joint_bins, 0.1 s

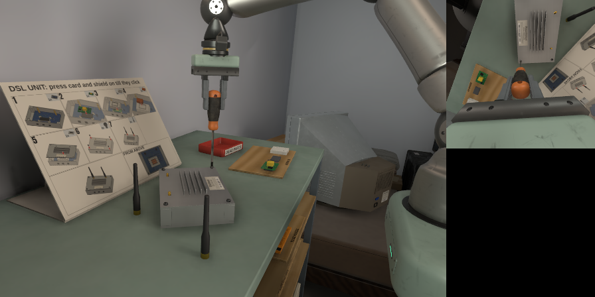R joints 46 38 65 92 -36 73 -105, 566 -32 218, 0 -1 -100, 77 64 -1, 31. Torso joints 476. Base. Camera 228 651 322, 39 -88 -28, -91 -42 4

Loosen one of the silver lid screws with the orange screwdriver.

125 123 121 126 135 127 154 51 128 128 128 128
